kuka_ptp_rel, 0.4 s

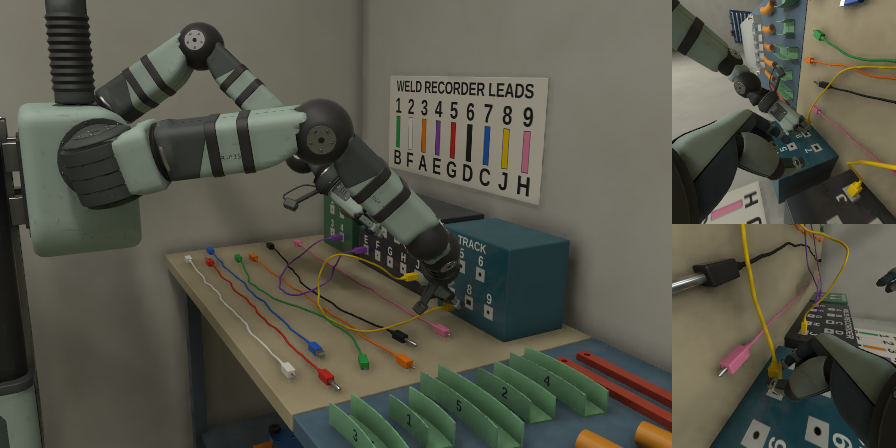R joints 106 25 2 68 -43 -13 -109, 647 -243 46, 65 0 -76, 0 100 0, 4, tips 12 26 104, 13 49 106, 5 38 55, -8 36 48. L joints 133 -12 31 94 -6 10 -79, 553 -118 164, 65 0 -76, 0 100 0, 13, tips 13 -21 105, 13 -58 105, 5 -37 62, -9 -34 55. Torso joints 765. Base. Camera -24 -1123 466, 43 87 -24, 90 -44 0

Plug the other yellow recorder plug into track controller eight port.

R: PTP_REL {A1 -1.98, A2 0.05, A3 1.56, A4 -2.85, A5 0.06, A6 1.00, A7 0.86}
R: GRIP(0.0)
L: PTP_REL {A1 0.03, A2 0.02, A3 0.00, A4 0.05, A5 -0.01, A6 0.03, A7 0.00}
L: GRIP(13.3)
